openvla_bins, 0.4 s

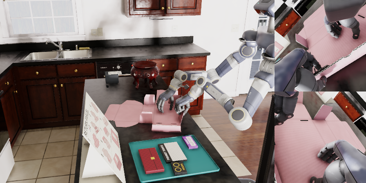R 190 117 1670, 1 93 37, -88 18 -44, 50, tips 15 14 124, 21 79 125, 4 80 125, -13 80 121, -27 82 109. L 266 135 1538, 2 93 37, 99 3 -12, 1, tips 17 -36 121, 17 -59 119, 6 -45 63, -10 -43 56, -22 -42 51. Base. Camera 750, -2 -93 -37

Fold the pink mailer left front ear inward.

128 128 128 128 128 128 140 128 128 128 128 128 128 128 128 128 128 128 128 128 128 128 130 128 128 128 128 128 0 128 128 128 128 128 128 128 128 128 128 128 128 128 128 128 128 128 128
